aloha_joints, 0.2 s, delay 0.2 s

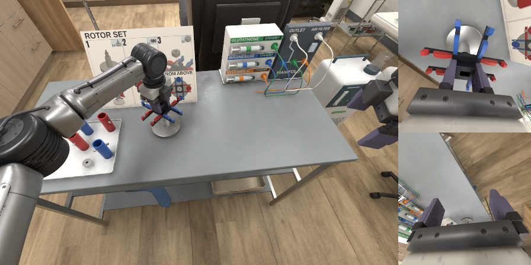R joints -26 127 31 109 -59 78 -40, 454 -362 291, 1 1 -100, -96 27 -1, 94. L joints 88 18 -86 60 87 -92 96, 667 123 132, 0 0 -100, 81 -59 0, 34. Torso joints 299. Base. Camera 231 -2 587, 57 -1 -82, -2 -100 0
[1.537, 0.312, -1.506, 1.053, 1.514, -1.599, 1.676, 0.36, -0.458, 2.219, 0.537, 1.901, -1.028, 1.362, -0.706, 1.00, 0.299, 0.000, 0.000, 0.000]

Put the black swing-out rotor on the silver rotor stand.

[1.515, 0.312, -1.535, 1.051, 1.515, -1.556, 1.635, 0.27, -0.456, 2.220, 0.539, 1.899, -1.024, 1.367, -0.708, 1.00, 0.297, 0.000, 0.000, 0.000]
